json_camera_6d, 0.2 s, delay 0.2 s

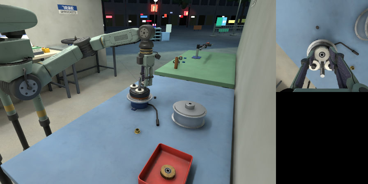R 40 -58 817, 0 90 43, 48 37 -79, 43. Base. Camera 1234, 0 -90 -43
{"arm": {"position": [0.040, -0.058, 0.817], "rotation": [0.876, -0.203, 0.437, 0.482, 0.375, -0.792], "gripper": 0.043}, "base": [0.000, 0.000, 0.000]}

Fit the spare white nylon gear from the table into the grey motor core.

{"arm": {"position": [0.040, -0.042, 0.824], "rotation": [0.876, -0.204, 0.437, 0.482, 0.374, -0.792], "gripper": 0.034}, "base": [0.000, 0.000, 0.000]}
